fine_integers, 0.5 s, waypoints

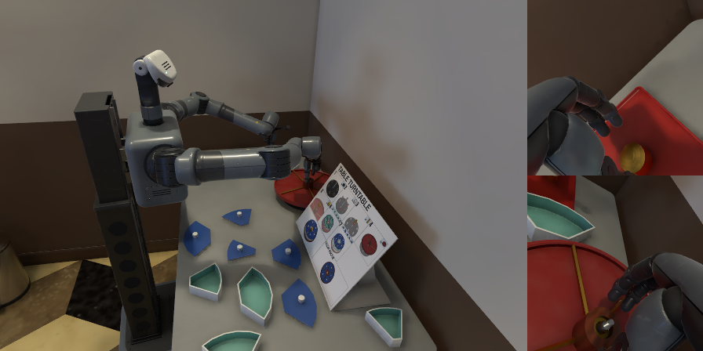R 655 37 108, 0 1 -100, 59 81 1, 55, tips 17 11 124, 27 82 125, 6 81 125, -13 42 60. L 623 456 58, -1 0 -100, -27 -96 1, 52, tips 17 -12 124, 27 -81 125, 6 -81 125, -13 -40 67. Base. Camera 81 -1093 841, 27 82 -51, 95 -30 2
65459,3699,10830,-9672,-29869,-150,5482,1727,1060,12360,2679,8246,12502,560,8137,12491,-1341,4193,5975,62346,45624,5752,31056,-4331,-158,5217,1661,-1235,12375,2666,-8105,12485,560,-8099,12500,-1310,-4023,6673,0,0,0

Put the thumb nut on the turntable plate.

61238,-2923,18026,-12876,-28633,-77,5635,1725,1068,12357,2732,8396,12497,560,8392,12488,-1335,4071,6577,62322,45618,5667,31064,-4371,-139,5217,1664,-1216,12367,2651,-8101,12508,560,-8104,12496,-1318,-4035,6650,0,1,2
